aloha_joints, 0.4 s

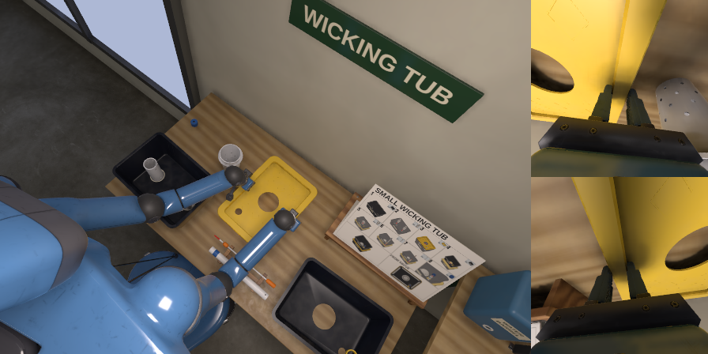R joints 19 8 93 1 -79 -3, 545 -372 753, 36 -10 -93, 28 96 0, 28. L joints -35 36 50 -8 -65 21, 616 -131 754, 36 -10 -93, 28 96 0, 28. Torso joints 628. Base. Camera 129 -358 2045, 39 12 -91, 43 -90 6
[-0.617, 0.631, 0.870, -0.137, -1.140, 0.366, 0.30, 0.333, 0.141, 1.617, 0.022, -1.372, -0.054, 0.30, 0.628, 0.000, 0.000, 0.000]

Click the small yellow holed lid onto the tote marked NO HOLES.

[-0.618, 0.631, 0.864, -0.136, -1.134, 0.367, 0.13, 0.332, 0.139, 1.614, 0.021, -1.368, -0.053, 0.12, 0.673, 0.000, 0.000, 0.000]
